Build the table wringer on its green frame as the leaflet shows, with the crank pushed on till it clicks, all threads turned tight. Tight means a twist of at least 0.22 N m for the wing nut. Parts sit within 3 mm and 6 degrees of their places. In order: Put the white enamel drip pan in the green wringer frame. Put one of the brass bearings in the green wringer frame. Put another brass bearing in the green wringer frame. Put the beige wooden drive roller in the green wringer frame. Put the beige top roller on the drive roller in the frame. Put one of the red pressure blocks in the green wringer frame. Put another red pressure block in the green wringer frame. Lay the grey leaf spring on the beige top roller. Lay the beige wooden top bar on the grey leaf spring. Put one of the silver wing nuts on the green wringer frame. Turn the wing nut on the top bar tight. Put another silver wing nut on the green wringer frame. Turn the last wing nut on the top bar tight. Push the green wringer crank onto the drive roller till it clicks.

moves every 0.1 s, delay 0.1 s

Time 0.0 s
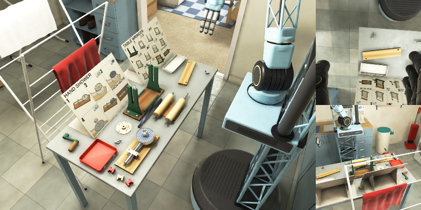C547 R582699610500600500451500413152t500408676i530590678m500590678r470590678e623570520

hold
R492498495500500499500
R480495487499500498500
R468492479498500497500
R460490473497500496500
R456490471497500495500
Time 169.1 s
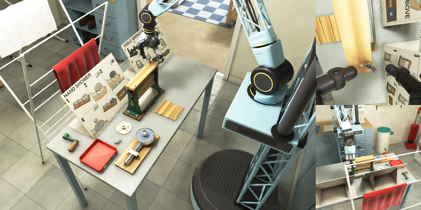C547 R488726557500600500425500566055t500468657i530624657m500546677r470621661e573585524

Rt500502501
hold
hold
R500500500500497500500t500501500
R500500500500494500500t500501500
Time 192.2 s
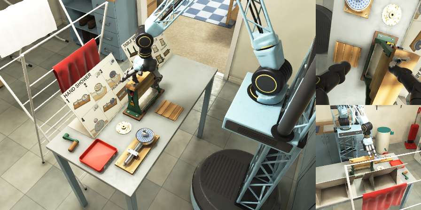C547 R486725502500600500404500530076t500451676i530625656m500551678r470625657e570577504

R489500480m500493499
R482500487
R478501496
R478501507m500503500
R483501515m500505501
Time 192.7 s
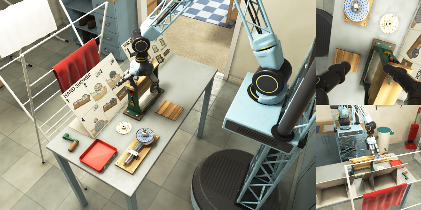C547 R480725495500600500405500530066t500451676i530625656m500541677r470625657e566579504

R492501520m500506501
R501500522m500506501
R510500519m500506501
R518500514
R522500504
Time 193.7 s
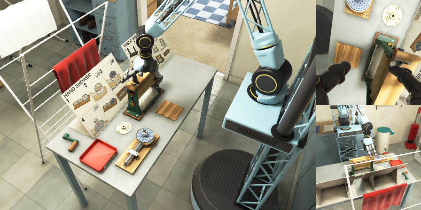C547 R486726502500600500405500530076t500451676i530625656m500551678r470625657e570577505

R483500484m500494500
R478501492m500498500
R478501503
R481501512m500504501e490511512
R489501519m500506501
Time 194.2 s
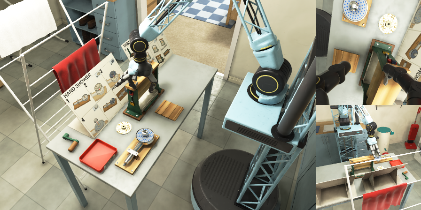C547 R478726496500600500404500530066t500451676i530625656m500540677r470625657e565580503

R497501523m500506501
R507500520m500506501
R515500516m500505500
R521500508m500502500
R522500499
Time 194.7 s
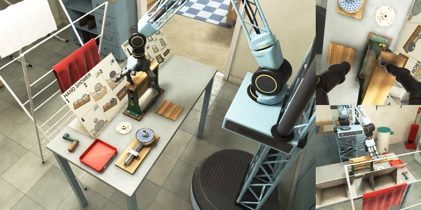C547 R478726505500600500404500529075t500451676i530625656m500550679r470625657e566581509

R518499489m500496500
R513500483m500494500
R504500479m500492499
R495500478m500492499
R486500483m500493499
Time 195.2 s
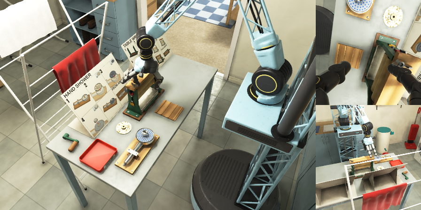C547 R486726499500600500405500530073t500452676i530625656m500548678r470625657e569578504

R480501489
R478502500
R479501508m500504501
R486501516m500506501
R493500520t500502497m500504497
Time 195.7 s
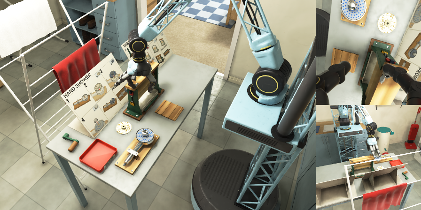C547 R477726497500600500404500529065t500451676i530625656m500540677r470625657e564581504

R497500515t500505492m500500494
R496500507t500508487m500503500
R492499503t500510485
R489498504t500510488
R488499504t500508493
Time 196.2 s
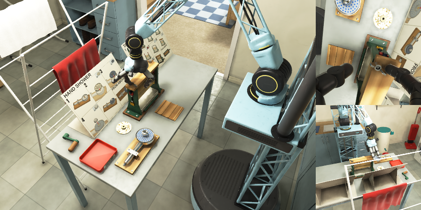C547 R473726503500600500404500529063t500460665i530625656m500546676r470625657e562583507

R489499503
R494499502e497503505
R498499501t500501500
Rt500501500
Rt500502501
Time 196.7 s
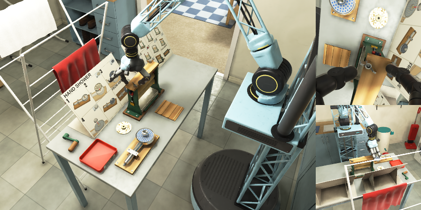C547 R469725504500600500404501529055t500468657i530625656m500546677r470625657e560585509

hold
R500500500t500502501
R500500500500498500500
R500500500500496500500t500501500
R500500500500494500500
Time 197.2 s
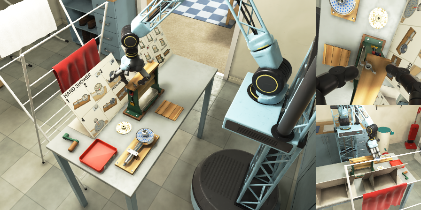C547 R469726504500600500404500527053t500470658i530625656m500546677r470625657e560585510

R500500500500493500500
R500500500500492500500
R500500500500491500500t500490506i500498502m500495500r500499500
R500500500500491500500t500490505i500500501m500498498r500500499
R500499500500490500500t500494499m500496493r500501499
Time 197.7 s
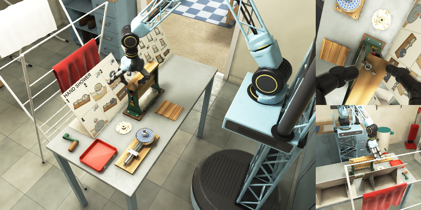C547 R469726504500600500401500513054t500467661i530624657m500544677r470623658e560586511

R500499500500490500500t500502496m500494488
R500500500499491500500t500508496m500492485
R500500500499491500500m500491490
R500500500500491500500m500490495
R500500499500490500500t500502500m500490499
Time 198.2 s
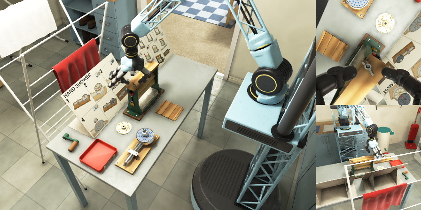C547 R469725504500600500400500494040t500470658i530624658m500533661r470625657e561586514

R500500499500490500500t500501501m500493500
R500500500500491500500t500502501m500495500
R501500501500492500500t500505501m500495500
R501500500500492500500
R500500500500493500500t500504500
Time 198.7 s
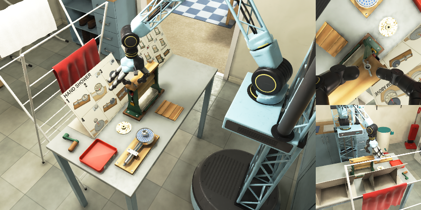C547 R469725504500600500403500477026t500473658i530624658m500523660r470625657e561587516

R500500500500495500500t500499500m500498499
R500500500500496500500t500501499i500499501m500495498r500496504
Rt500501500i500501499m500500499r500499500
Rm500499500r500499500
Rr500502498
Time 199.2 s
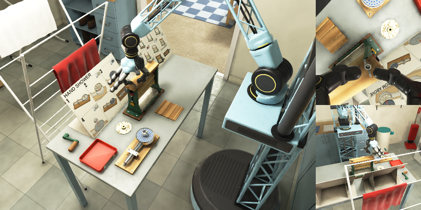C547 R469726504500600500405500470020t500475658i530623659m500519659r470623659e561588516

Rm500500501
R500501500t500502499i500500499m500497499r500499502
R500508500t500502500i500502498m500500501r500501500
R500516500500502500500m500499500r500500501
R500513500500518500500t500502500m500501501r500500499
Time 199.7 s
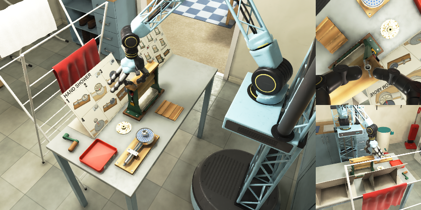C547 R469727504500600500405500470018t500477658i530620661m500518659r470624657e560588517

R500505499500537501500i500505496e496496486
R501499500500547501500r500501499e498493482
R501499501500549500500i500502498
R500500500500549500500
R500500499501548500500
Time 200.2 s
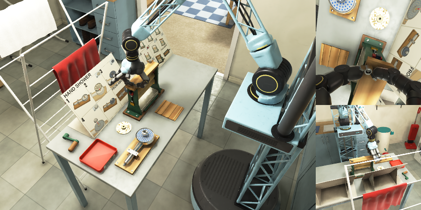C547 R469730504500600499410500543017t500478658i530625657m500519660r470625657e557586507

R500499500501548500500
R500499500500548500500t500501500e497497481
R500500500500549500500m500500499
R500500501500549500500
R500500500501548500500t500502499m500499499
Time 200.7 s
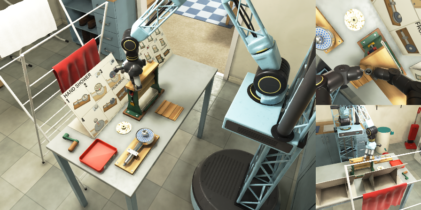C547 R469730504500600500471500596019t500478658i530624657m500520661r470625657e555584497

R500499500501548500500
R500499500500549500500m500498499e496499482
R500500501500535500500m500497499
R500500501500515500500t500503499
Rt500502499m500497498
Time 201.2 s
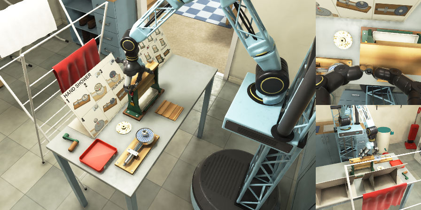C547 R469730504500600500551500586020t500478658i530624657m500521661r470625657e553583488

Rt500504498i500496503m500494497r500496504
Ri500493506r500493506
R500499501500499499500i500492506r500493506
R500498501500495499500i500492506r500492506
R500491501500491500500i500492506r500492506
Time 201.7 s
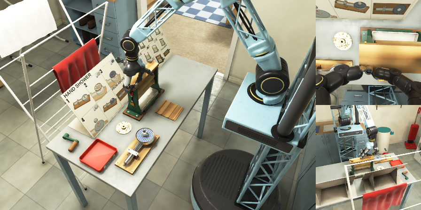C547 R469730504500600500549500587020t500478658i530617663m500521660r470618662e553584488

R500480501500489500500i500492505r500492506
R500473500500490500500i500492505r500492505
R500473500500492500500t500503498i500492505m500498499r500494504
R500483500500495500500t500499500i500514490m500502501r500513490
R500492500i500515489m500503502
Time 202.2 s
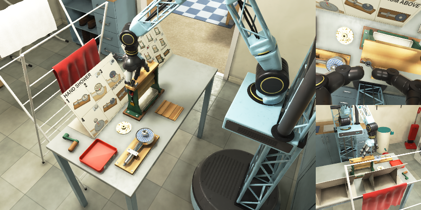C547 R469721504500600500534500594012t500480657i530607670m500516658r470608670e558580488

R501497500i500515489
Ri500508494r500507494
R500500500
Rr500502498
hold
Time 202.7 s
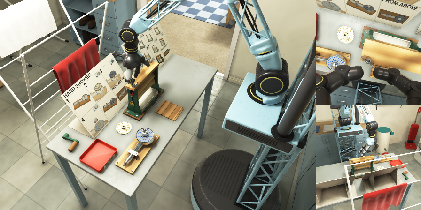C547 R469719504500600500532500595017t500479657i530625657m500519660r470624658e560579488

Rt500496505i500499501m500505504r500498502
Rt500480516i500494505m500523516r500489509
Rt500453522i500483512m500549520r500482513
Rt500441515i500475516m500556514r500475516
Rt500451505i500479513m500548503r500480512
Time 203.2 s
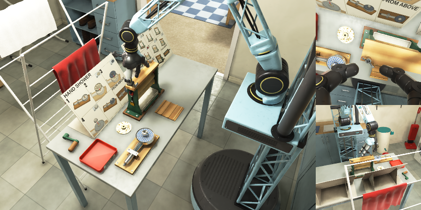C547 R469719504500600500532500595078t500451677i530613667m500553680r470611667e559579488

Rt500469496i500483508m500526497r500483508
Rt500484496i500489505m500512497
Ri500494502r500494502
R500499500500499500500t500497499i500497501m500501499
R500499500500490500500t500502499i500495500m500496499r500495500
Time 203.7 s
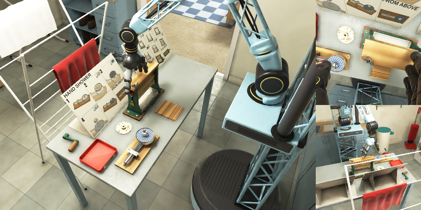C547 R469719504500600500532500595152t500409676i530591678m500589678r470591678e560579488

R500500500500477500500t500507499i500492500m500493500r500492500
R501501500500466500500t500509500i500490500m500491500r500490500
R501500501500458500500t500510500i500490500m500490500r500490500e504501518
R500499501500455500500t500509500i500490500m500489500r500490500
R500500501499454500500t500508500i500490500m500489500r500490500
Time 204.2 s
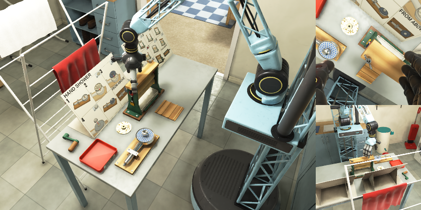C547 R469719504500600501484499599137t500418676i530579678m500579678r470579678e561579493

R500500500499454500500t500506500i500490500m500489500r500489500
R500500500500454500500t500506500i500489500m500489500r500489500
R500500500500453500500t500507499i500489500m500489500r500489500
R500500500500453499500t500508499i500489500m500489500r500489500
R500500500500454499500t500508499i500489500m500489500r500488500e503506522
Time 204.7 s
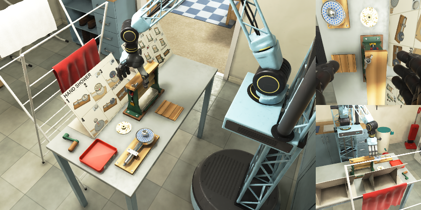C547 R469719504499600500413499550110t500428677i530563678m500562678r470563678e563581502

R501500500499454500500t500509500i500488500m500488500r500488500
R501500501499454500500t500509500i500488500m500488500r500488500
R500500500500455500500t500510500i500488500m500488500r500488500
R499500499500457500500t500511500i500489500m500488500r500488500
R500495500500463500500t500511500i500490500m500495500r500495500
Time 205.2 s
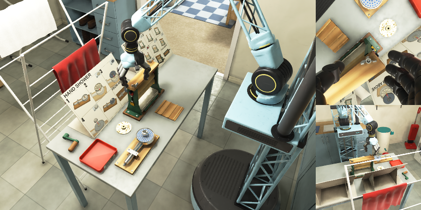C547 R469719504500600500406500465081t500440676i530546678m500545678r470545678e564584513

R500482500500475500500t500510500i500495500m500495500r500495500
R498470498500483501500t500510500i500496500m500497500r500496500
R493464494500484501500t500511500
R487466492501483501500t500501500r500499500e504498501
R480474487501482501500t500503499i500497499m500497499r500497499
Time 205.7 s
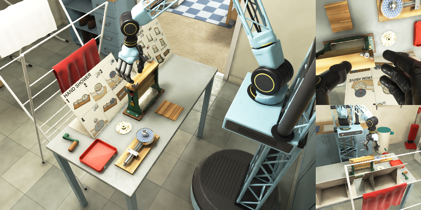C547 R467706502498600500437499422057t500456676i530536678m500536678r470536678e570582516

R474483482501482501500t500502500i500499500m500499500r500499500
R467493476501482500500t500505500
R461501473501482501500t500505500i500501500
R458507470501482501500t500501500i500500499
R457509469502481501500t500503500i500498500m500498500r500498500
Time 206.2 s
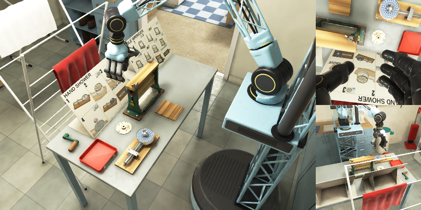C547 R452700492497600501464500407052t500460676i530535678m500535678r470535678e560589517

R456510468502481502500i500501500m500501500r500501500
R456510469501482502500i500499500m500499500r500499500
R456510469501482502500i500501500m500501500r500501500e461533487
R456511469502482502500e462535484
R457512469502482502500
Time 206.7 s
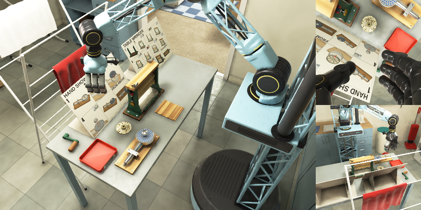C547 R429704476495600502499502400050t500462676i530535678m500535678r470535678e537605511

R459512470502481502500
R461514473502481502500
R463518475503482502500
R467522477503482502500
R471525479502481502500
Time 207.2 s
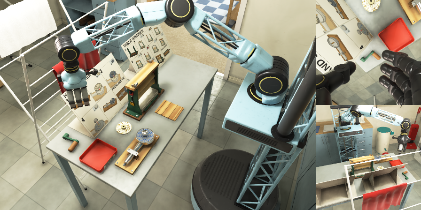C547 R406712460493600503533506406050t500462676i530535678m500535678r470535678e519626498

R474529482502481502500
R477532485503482502500
R481536486503482502500
R484538489503481502500
R487542492503481501500e491532492
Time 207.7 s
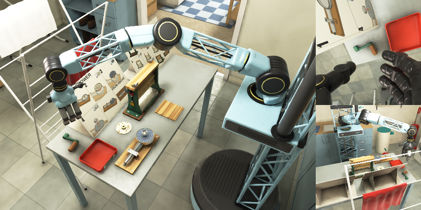C547 R392730450490599505566510426050t500462676i530535678m500535678r470535678e507648484

R491545494503481501500
R494550496503482501500
R497551498503482502500
R499551499502482501500
R500546501502484501500
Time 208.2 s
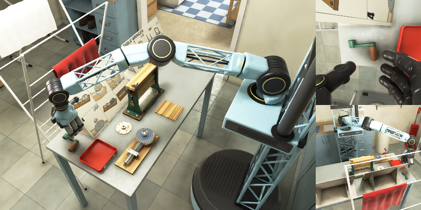C547 R388754447488599507586514451050t500462676i530535678m500535678r470535678e503661481

R501536501502488501500
R501524500501492501500
R500511500501496501500e499508503
R501505501
hold
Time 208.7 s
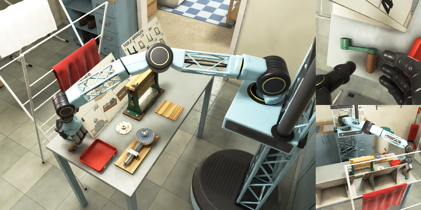C547 R388771447486599507594516470050t500462676i530535678m500535678r470535678e502670482

hold
hold
hold
R499503497498501499500t500503500i500498500m500497500r500497500
R498507495497503497500t500505500i500495500m500495500r500495500
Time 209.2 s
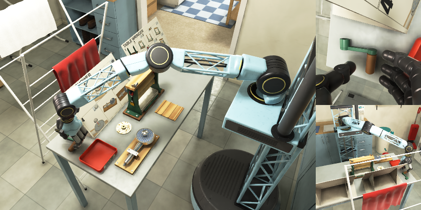C547 R388771447486599507594516469050t500462676i530535678m500535678r470535678e502670483

R498511496497503498500t500505500m500495500r500495500
R499512498t500505500i500496500m500495500r500495500
R500510501i500499500m500498500r500498500
R501510500500500500500t500512497i500495499m500494499r500494499
R500511500t500501500i500500501m500499500r500499500
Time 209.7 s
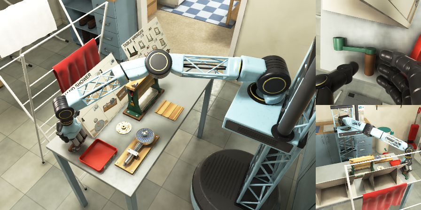C547 R387777446488599504593512466037t500469676i530530678m500529678r470529678e501676480

R500511500i500499500
R500510500
R500508500
R500506500
R501503500
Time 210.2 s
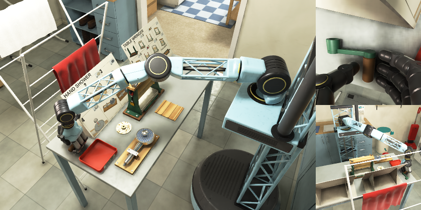C547 R387782446488599504593512466035t500470676i530528678m500528678r470528678e501680478

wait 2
Rt500501500i500499500m500499500r500499500
Rt500505500i500496500m500496500r500496500
hold
Ri500496500m500496500r500496500
R500501500t500504500i500496500m500496500r500496500
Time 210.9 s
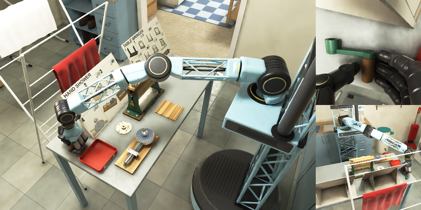C547 R388782446488599504593512466029t500473676i530526678m500525678r470525678e501680479

Rt500504500m500496500r500496500
Rt500504500i500496500m500496500r500496500
Rt500499500m500501500r500496500
Rt500505499i500499500m500498500r500499500
Rt500516494i500494498m500493498r500493498
Rt500527489i500488496m500487496r500488496
Rt500529487i500486495m500485495r500486495
